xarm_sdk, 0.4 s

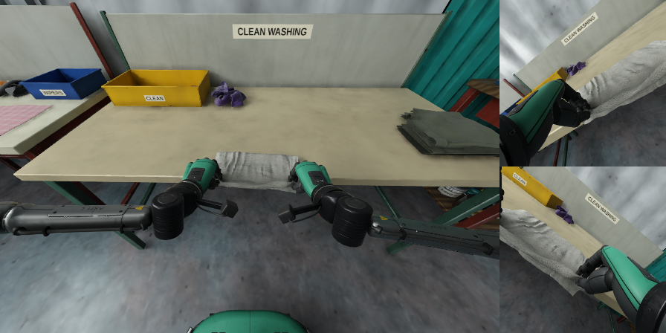R 482 -128 848, 47 9 -88, 88 7 48, 0, tips 15 38 125, 21 53 127, 4 52 126, -12 47 122, -28 49 109. L 494 99 847, 48 -10 -87, -87 7 -48, 0, tips 15 -37 125, 22 -52 126, 4 -51 126, -12 -47 122, -27 -49 109. Base. Head 0 34. Camera 170 0 1231, 70 0 -72, 0 -100 0
right.set_servo_cartesian([481.6, -127.6, 847.6, 151.4, -2.8, 96.2])
right.set_gripper_position(0)
right.move_thumb(15.1, 37.9, 124.7)
right.move_index(21.1, 53.4, 126.5)
right.move_middle(4.3, 52.0, 126.0)
right.move_ring(-12.2, 47.3, 121.6)
right.move_little(-27.7, 49.2, 109.5)
left.set_servo_cartesian([493.7, 99.1, 846.6, -151.0, -3.1, -96.4])
left.set_gripper_position(0)
left.move_thumb(15.2, -37.4, 125.1)
left.move_index(22.4, -52.4, 126.3)
left.move_middle(4.1, -51.0, 126.4)
left.move_ring(-12.5, -46.8, 121.9)
left.move_little(-27.3, -48.9, 109.0)
base.move(0.0, 0.0, 0.0)
head.move(0.1, 34.4)

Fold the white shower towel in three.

right.set_servo_cartesian([484.5, -127.5, 846.1, 151.6, -2.8, 96.3])
right.move_thumb(17.4, 59.0, 116.0)
right.move_index(19.5, 37.8, 120.5)
right.move_middle(4.6, 45.3, 122.5)
right.move_ring(-12.2, 47.2, 121.5)
left.set_servo_cartesian([496.6, 99.1, 845.0, -151.3, -3.2, -96.4])
left.move_thumb(17.1, -61.4, 115.6)
left.move_index(19.7, -37.5, 119.9)
left.move_middle(4.7, -43.2, 122.4)
left.move_ring(-12.5, -46.6, 121.8)
left.move_little(-27.0, -49.2, 108.7)
base.move(1.4, 0.0, 0.0)
